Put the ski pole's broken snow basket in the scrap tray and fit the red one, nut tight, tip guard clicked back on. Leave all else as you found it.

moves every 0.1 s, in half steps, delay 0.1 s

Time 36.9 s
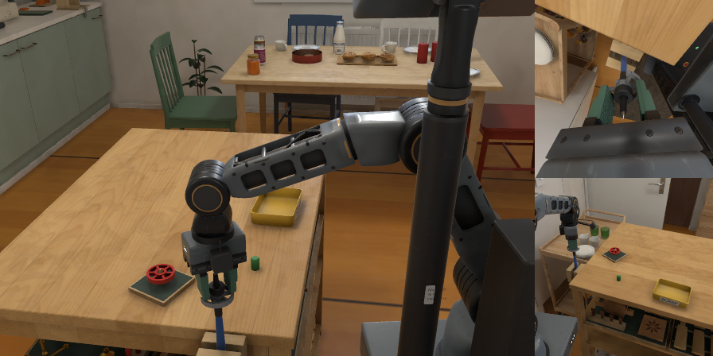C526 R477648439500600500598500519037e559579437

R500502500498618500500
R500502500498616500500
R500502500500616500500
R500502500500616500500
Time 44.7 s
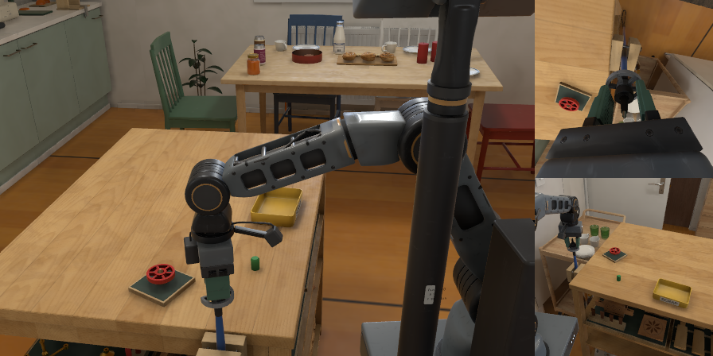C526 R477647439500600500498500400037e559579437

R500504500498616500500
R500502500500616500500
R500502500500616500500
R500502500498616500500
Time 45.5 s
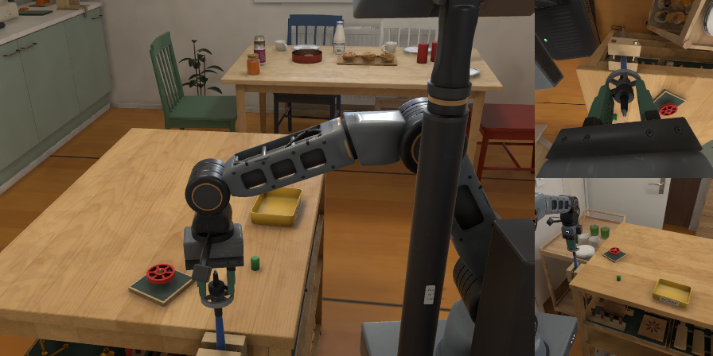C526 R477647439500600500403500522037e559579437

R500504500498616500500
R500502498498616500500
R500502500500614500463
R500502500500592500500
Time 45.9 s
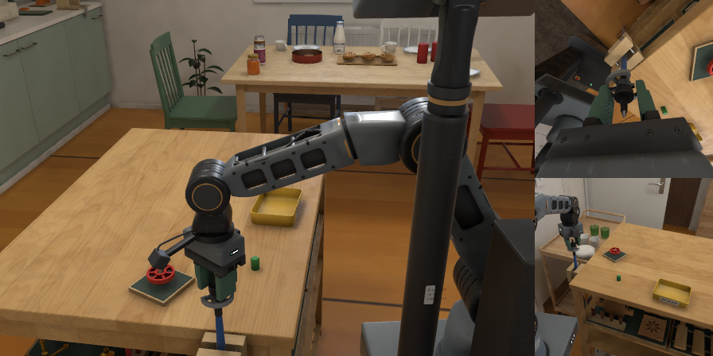C526 R477647439500600500449500586037e559579437

R500502500500568500500
R500502500500538500500
hold
hold
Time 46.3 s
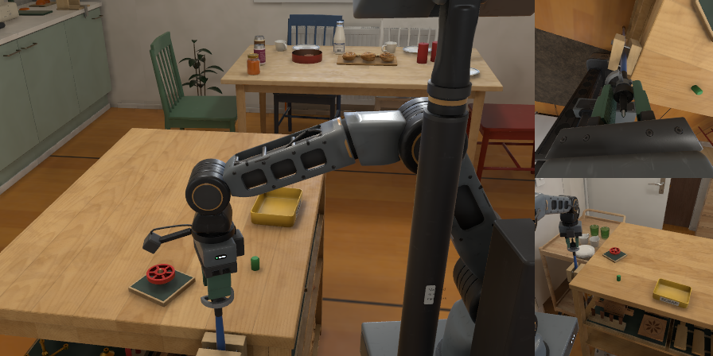C526 R477647439500600500471500596027e559579437

hold
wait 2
R500502500500454500500
R500502500500406500500
R500502500502386500500
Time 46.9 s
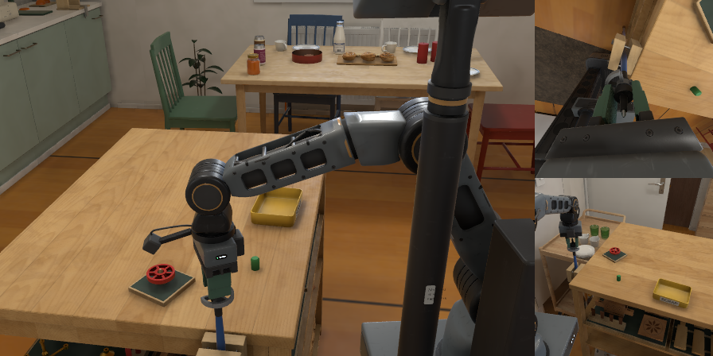C526 R477647439500600499442501582026e559579437

R500502500502384500500
R500502500502384500500
R500502500502384502500
R500502500500382502500
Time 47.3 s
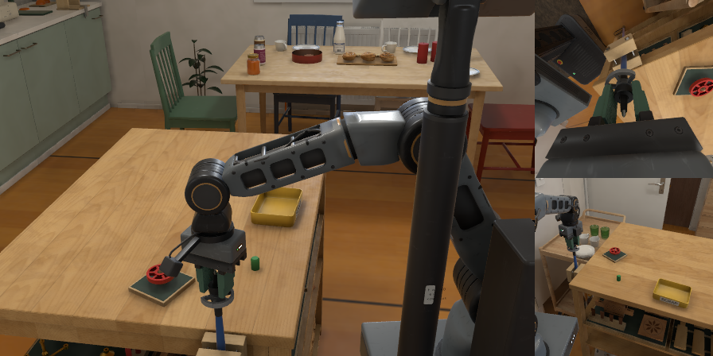C526 R477647439500600499401501512026e559579437

R500502498500384500500
R500502498502384500500
R500502498502382502500
R502502500500384500500
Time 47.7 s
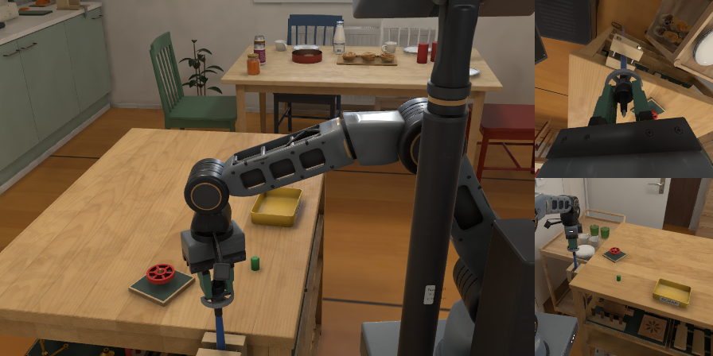C526 R477647439501600500418500443026e559579437

R502502500500384500500
R502502500500382500500
R502502500502384500500
R502502500502384500500
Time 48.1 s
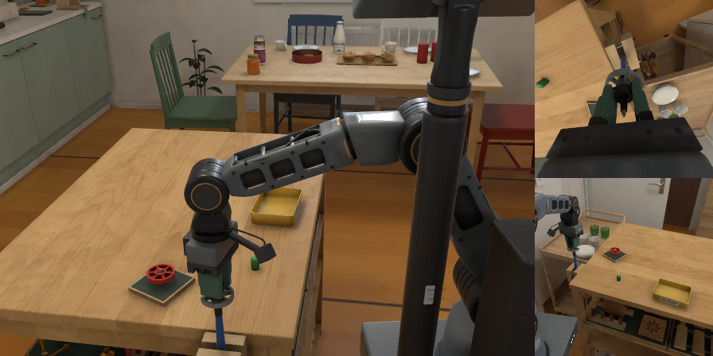C526 R477647439500600499488499401026e559579437

R502502500502384500500
R502502500502382500500
R502502500502382500500
R502502502502384500500
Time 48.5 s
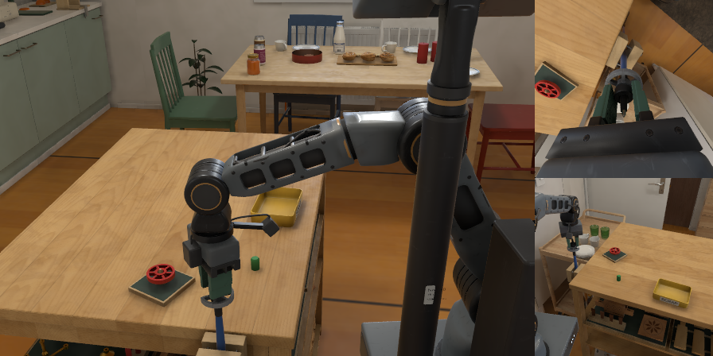C526 R477647439500600499565499424026e559579437

R502502502502384500500
R502502502502384500500
R502502502502384502500
R500502502502386502500
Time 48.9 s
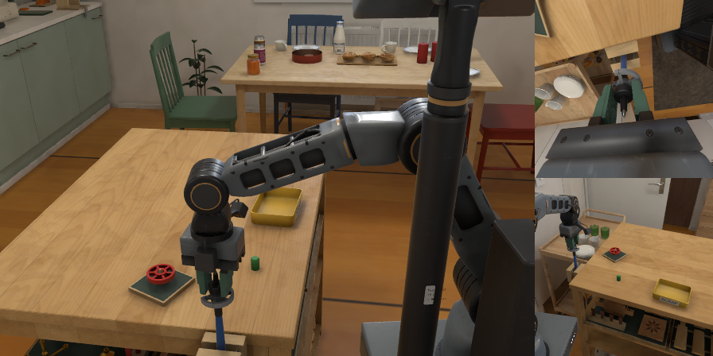C526 R477647439501600499600499498026e559579437

R500502502502384502500
R500502502502384502500
R500502502502386502510
R500502502502408502500
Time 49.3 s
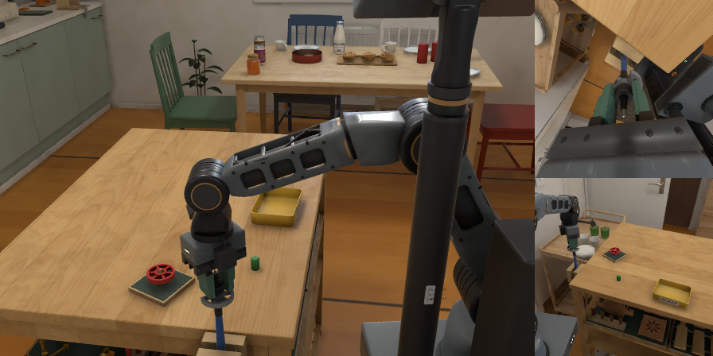C526 R477647439501600500569500572026e559579437

R500502502502432502500
R500502500500462500500
R500502500500486500500
hold
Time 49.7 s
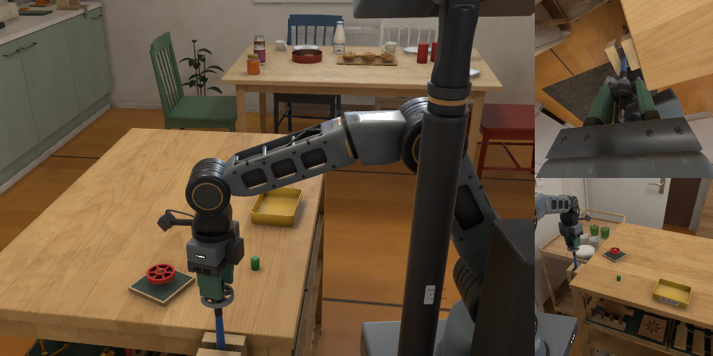C526 R477647439501600500534500594036e559579437

R500504500
hold
hold
hold
R500502500500544500500
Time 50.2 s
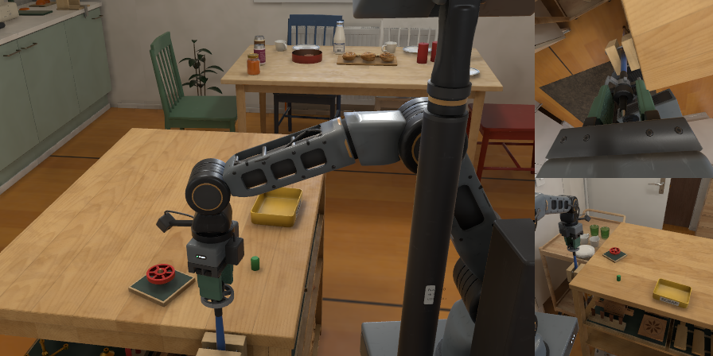C526 R477647439500600500534500594036e559579437

R500502500500590500500
R500502500500612500500
R500502500498612500500
R500502500498612500500
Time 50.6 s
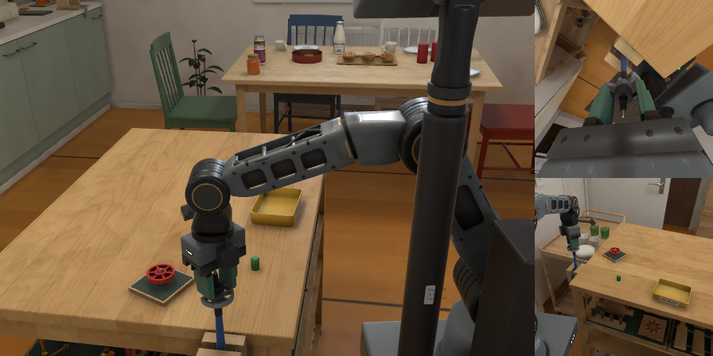C526 R477647439500600500587500550036e559579437

R500502500500612500500
R500502498500612500500
R500502498500612500500
R500502500498612500500
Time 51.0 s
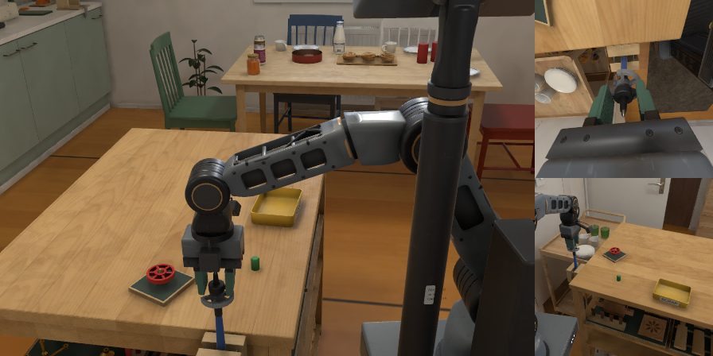C526 R477647439500600500596500471036e559579437

R500502500498610500500
R500504500500610500500
R500504500500612500500
R500502500500614500500
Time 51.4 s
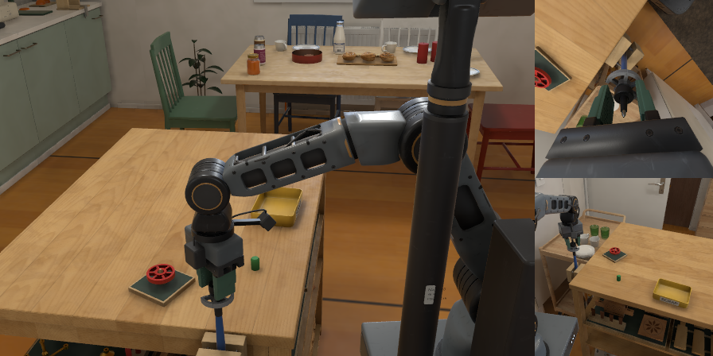C526 R477647439500600500546500411036e559579437

R500502500498614500500
R500502500498612500500
R500504500498612500500
R500502500500612500500
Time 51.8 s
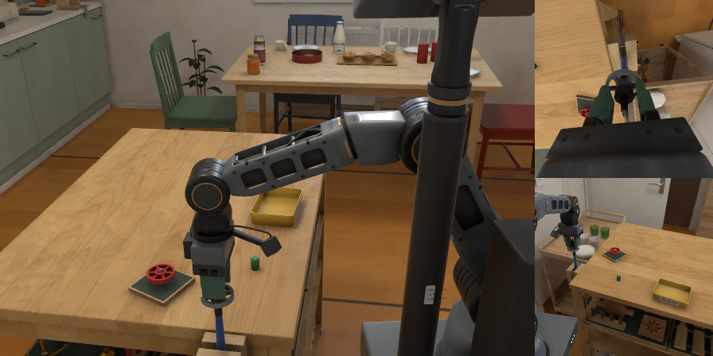C526 R477647439500600499467500406036e559579437

R500502498500612500500
R500502498500612500500
R500502500498608500464
R500502500498590500500
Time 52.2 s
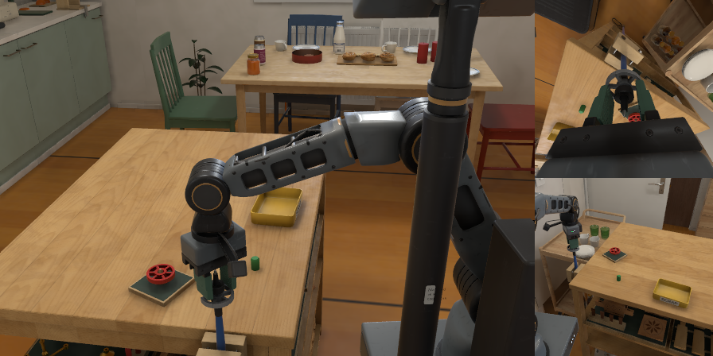C526 R477647439500600500410500457036e559579437

R500502500500566500500
R500502500500536500500
R500504500500514500500
hold
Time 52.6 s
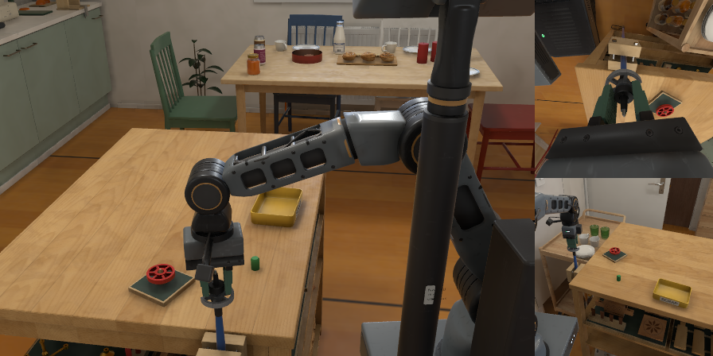C526 R477647439500600500401500488027e559579437

hold
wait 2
R500502500500454500500
R500502500500410500500
R500502500502390500500
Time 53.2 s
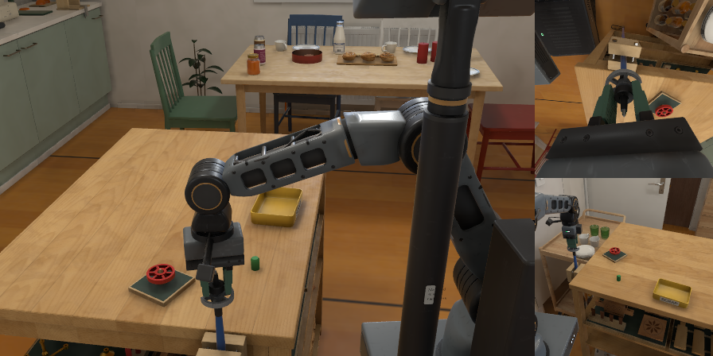C526 R477647439500600499405500467027e559579437

R500500500502386500500
R500500500500386500500
R500500500500386500500
R500500500502388500500
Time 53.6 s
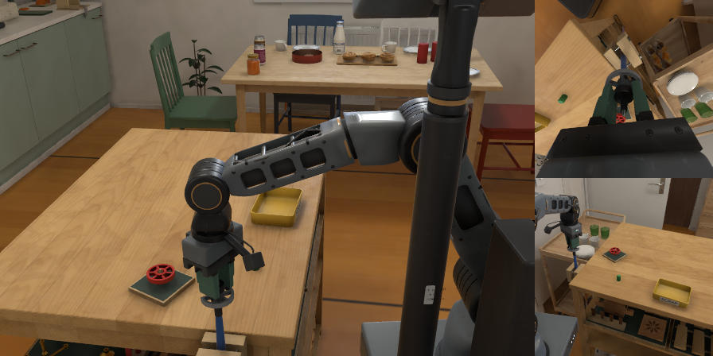C526 R477647439501600499458500409027e559579437

R500500500502388500500
R500500500502386500500
R500500500502386500500
R500500500502388502500
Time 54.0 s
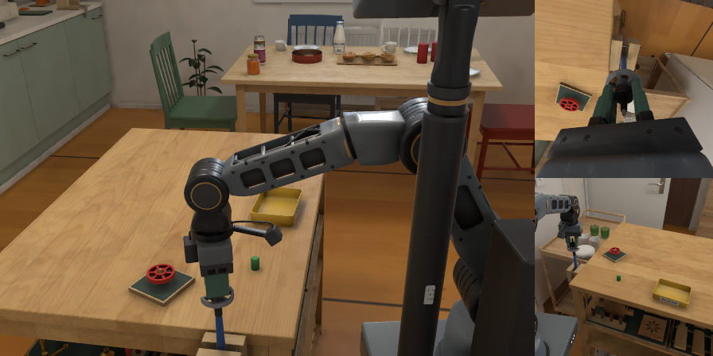C526 R477647439501600499537499407027e559579437

R500498500502388502500
R500498500502386500500
R500498500502386500500
R500498500502388502500
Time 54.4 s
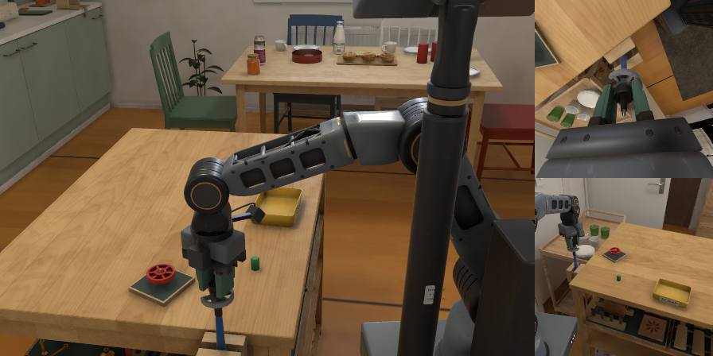C526 R477647439501600500593499463027e559579437

R500498500502388502500
R500498500502388502500
R500498500500388502500
R502500500500388500500
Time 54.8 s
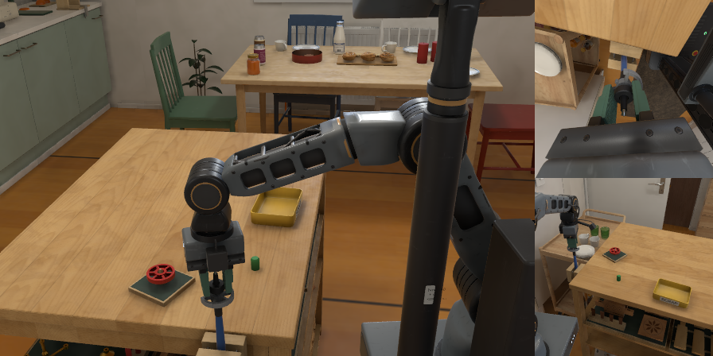C526 R477646439500600500591500541027e559579437

R500502500502390500500
R500502500502408500500
R500502500500432500500
R500504500500464500500
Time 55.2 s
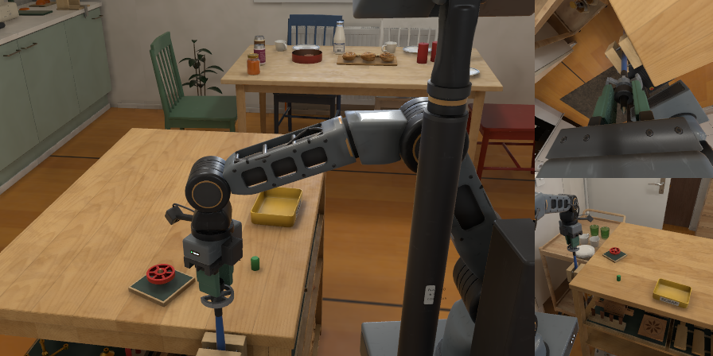C526 R477646439500600500537500593027e560579437

R500504500500486500500
hold
hold
R500486500
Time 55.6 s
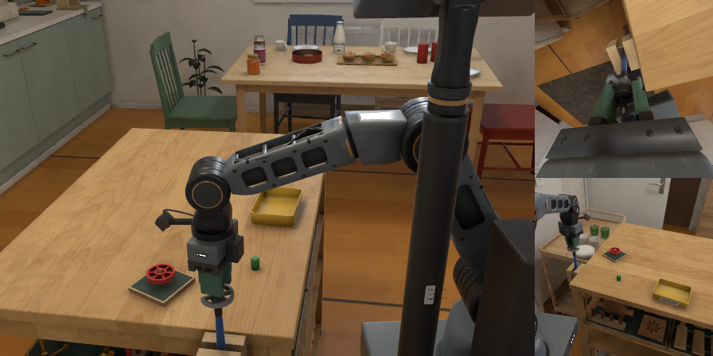C526 R477646439500600500531500595027e560579437

R500470498
R502452498
R502444502500502500500
R507440512500504498500
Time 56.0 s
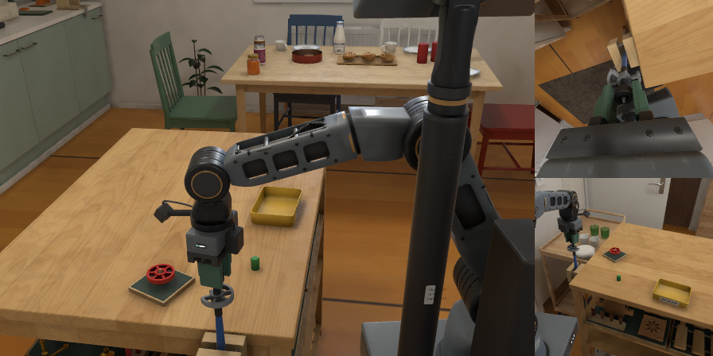C526 R477639439500600500532500595027e561578437

R515446529500508498500
R531466558500516500500
R544490584500524500500
R551512597500528500500
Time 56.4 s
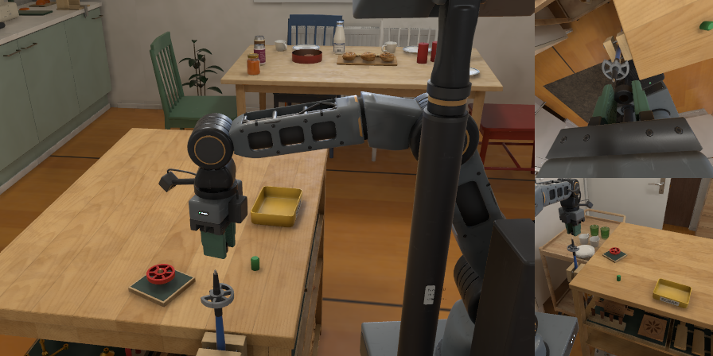C526 R481629448500600500540500592027e567576439

R549528596500532500500
R542550582502534500500
R535572568502536498500
R526594549500536498500
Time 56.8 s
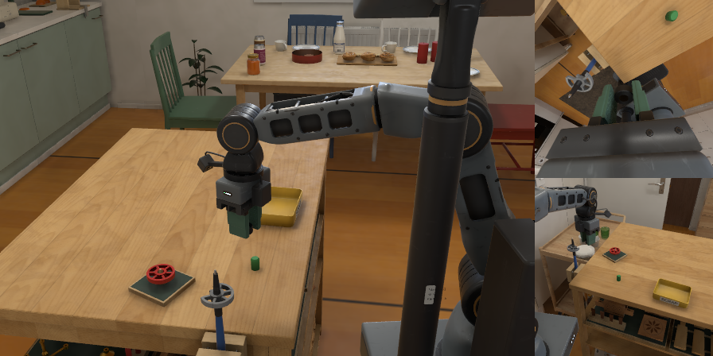C526 R492638468500600500562500578027e571574443

R518608537500536500500
R513612529502534500500
R513610525502532500500
R509604518500526500500
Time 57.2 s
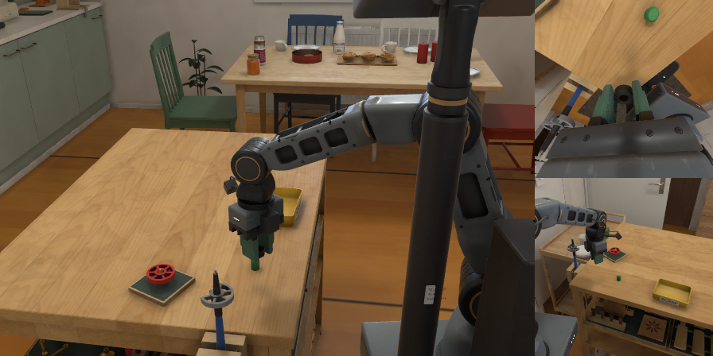C526 R495660475501600500580499560027e567576447

R505594512500516502500
R502572506500508502500
R502550502
R500530500
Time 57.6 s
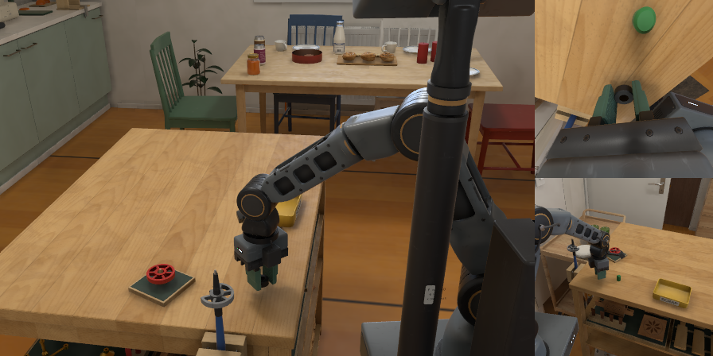C526 R496676476500600500584500554027e561579450

R498518498
R500510498
hold
hold
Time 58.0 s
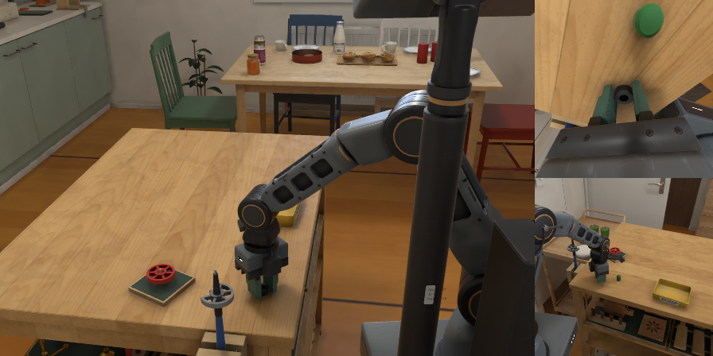C526 R496678476500600500584500554027e560580450

hold
R500504500500500500519
hold
hold
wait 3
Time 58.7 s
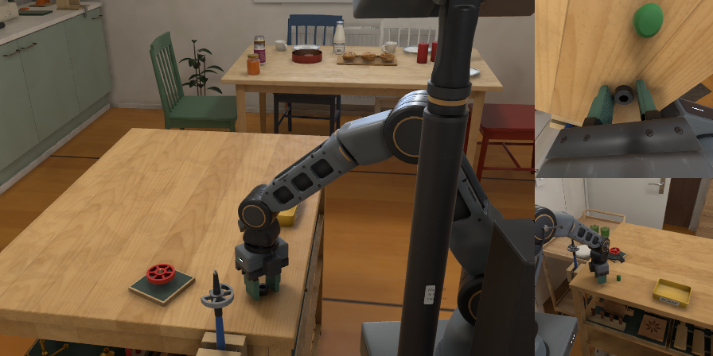C526 R496678476500600500584500554046e560580450

hold
hold
R500492500
R500474500
R498448498500498500532
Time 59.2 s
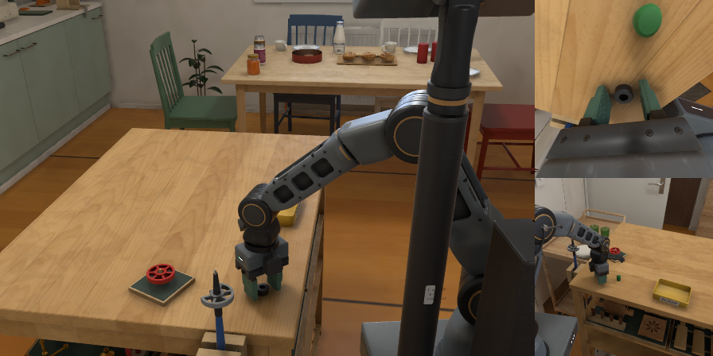C526 R496674476500600500584500554046e561579450

R496420494500496500500
R495404486500492498500
R491398480500486498500
R487400473500482500500
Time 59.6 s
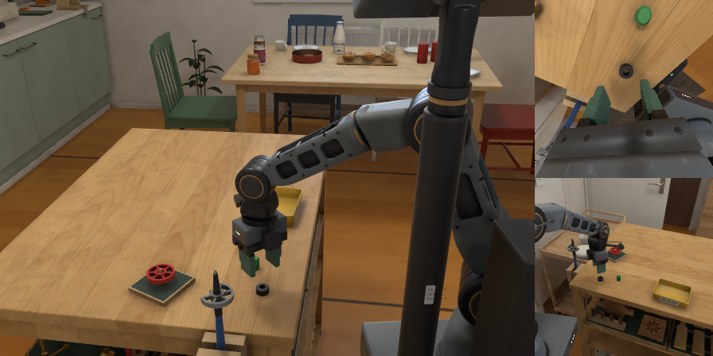C526 R495656474500600500581500559057e568576446

R485400471500482500500
R482402463500482500500
R474412453500482500500
R465432434500482498500
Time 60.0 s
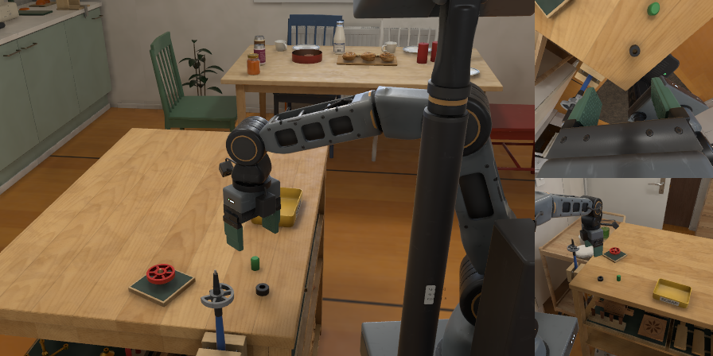C526 R490634465499600500571500570078e572574443

R458456418500484498500
R452478408500484500500
R450494406498486500500
R456516416498488500500
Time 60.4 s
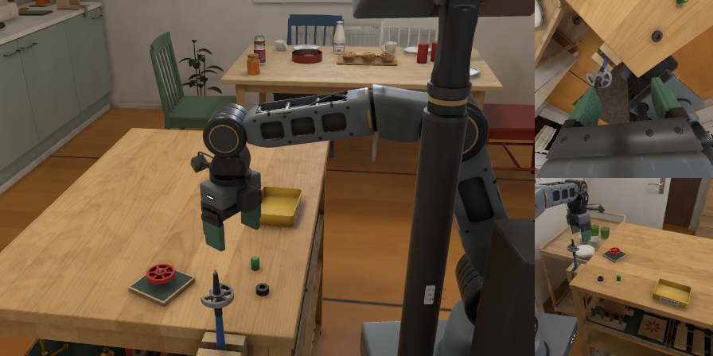C526 R482629448500600501564500577078e566576439

R465540436498492500500
R480560463500494500500
R491572486
R498572496500498502500
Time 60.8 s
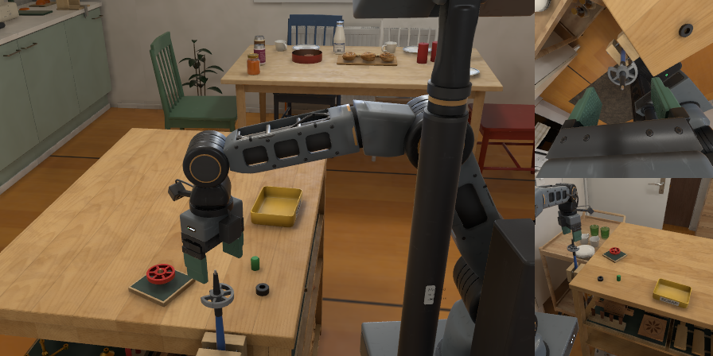C526 R477639439501600501561499580078e560578437

R500560500
R500548500
R500540502
R500528500
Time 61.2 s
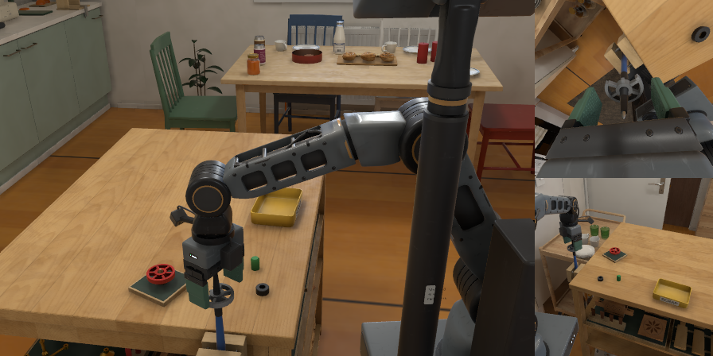C526 R477650439500600500560500580078e559579437

R500514500
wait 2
R500502500500500500460
R500502500500500500460
R500502500500500500460
hold
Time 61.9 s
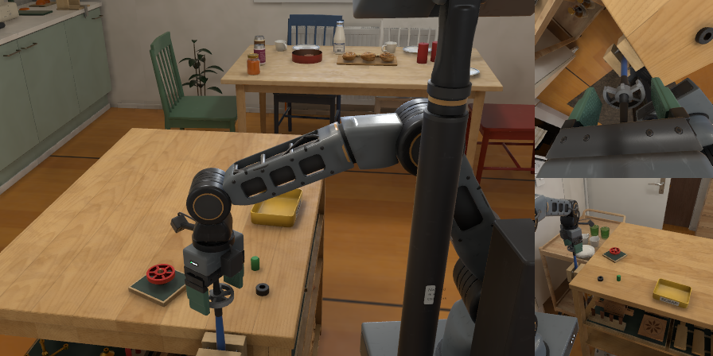C526 R477651439500600500560500580078e558579437

hold
R500502500500500500460
R500502500500500500460
R500502500500500500490
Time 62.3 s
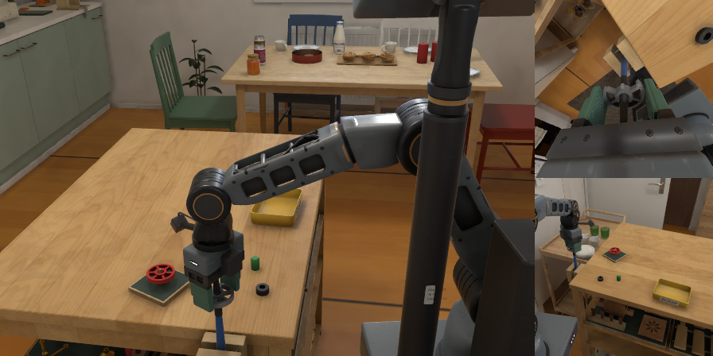C526 R477651439500600500560500580058e558579437

R500502500500500500490
R500502500500500500490
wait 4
R500488500
R500470500
R502452500
